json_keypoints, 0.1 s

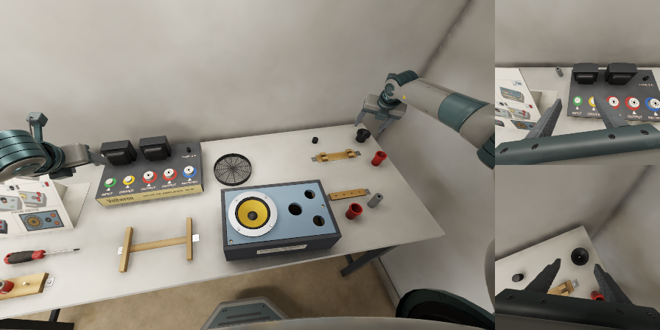R 758 -590 113, 32 -17 -93, -49 -87 0, 82. L 586 424 211, 56 14 -82, 24 -97 0, 78. Base. Camera 131 -9 724, 61 -7 -79, -11 -99 0
{"right": {"points": [720.4, -569.4, 224.7, 783.6, -545.9, 113.1, 733.1, -635.0, 112.6]}, "left": {"points": [518.9, 407.6, 309.8, 597.3, 376.5, 211.4, 573.9, 471.6, 211.5]}, "base": [0.0, 0.0, 0.000]}

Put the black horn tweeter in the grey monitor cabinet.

{"right": {"points": [724.6, -586.6, 219.5, 788.6, -563.3, 108.2, 740.3, -653.6, 108.6]}, "left": {"points": [518.6, 407.8, 310.0, 596.9, 376.6, 211.6, 573.6, 471.6, 211.6]}}
